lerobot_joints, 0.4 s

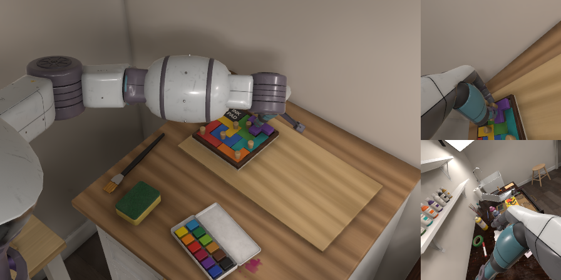R joints 22 9 32 140 -15 -97 87, 503 -559 282, 85 -11 -52, -23 -96 -17, 119, tips 21 -14 152, 30 130 154, 6 130 155. L joints 76 28 -77 86 25 -90 61, 810 147 71, -3 34 -94, -98 -22 -5, 1, tips 21 -43 153, 24 -73 155, 9 -55 79. Torso joints 554. Base. Camera -23 -399 1082, 51 44 -74, 65 -76 -1
{"right_j1.pos": 21.7, "right_j2.pos": 8.7, "right_j3.pos": 32.0, "right_j4.pos": 140.1, "right_j5.pos": -14.7, "right_j6.pos": -96.6, "right_j7.pos": 87.1, "right_grip.pos": 100, "right_thumb_x.pos": 21.3, "right_thumb_y.pos": -13.6, "right_thumb_z.pos": 151.9, "right_index_x.pos": 29.9, "right_index_y.pos": 129.6, "right_index_z.pos": 153.6, "right_middle_x.pos": 5.7, "right_middle_y.pos": 130.2, "right_middle_z.pos": 154.5, "left_j1.pos": 75.9, "left_j2.pos": 28.4, "left_j3.pos": -76.7, "left_j4.pos": 85.8, "left_j5.pos": 24.9, "left_j6.pos": -90.0, "left_j7.pos": 61.3, "left_grip.pos": 0, "left_thumb_x.pos": 21.1, "left_thumb_y.pos": -42.8, "left_thumb_z.pos": 152.9, "left_index_x.pos": 24.0, "left_index_y.pos": -72.5, "left_index_z.pos": 155.1, "left_middle_x.pos": 9.1, "left_middle_y.pos": -54.9, "left_middle_z.pos": 79.0, "t1.pos": 553.6, "forward.pos": 0.0, "left.pos": 0.0, "turn_left.pos": 0.0}

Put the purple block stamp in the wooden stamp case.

{"right_j1.pos": 21.7, "right_j2.pos": 8.7, "right_j3.pos": 32.0, "right_j4.pos": 140.1, "right_j5.pos": -14.7, "right_j6.pos": -96.6, "right_j7.pos": 87.1, "right_grip.pos": 100, "right_thumb_x.pos": 21.2, "right_thumb_y.pos": -13.5, "right_thumb_z.pos": 151.9, "right_index_x.pos": 30.0, "right_index_y.pos": 129.5, "right_index_z.pos": 153.6, "right_middle_x.pos": 5.7, "right_middle_y.pos": 130.2, "right_middle_z.pos": 154.5, "left_j1.pos": 75.7, "left_j2.pos": 28.6, "left_j3.pos": -76.9, "left_j4.pos": 86.1, "left_j5.pos": 24.0, "left_j6.pos": -89.4, "left_j7.pos": 61.7, "left_grip.pos": 0, "left_thumb_x.pos": 22.1, "left_thumb_y.pos": -51.2, "left_thumb_z.pos": 150.6, "left_index_x.pos": 25.0, "left_index_y.pos": -63.9, "left_index_z.pos": 152.6, "left_middle_x.pos": 9.1, "left_middle_y.pos": -54.9, "left_middle_z.pos": 78.8, "t1.pos": 553.6, "forward.pos": 0.0, "left.pos": 0.0, "turn_left.pos": 0.0}
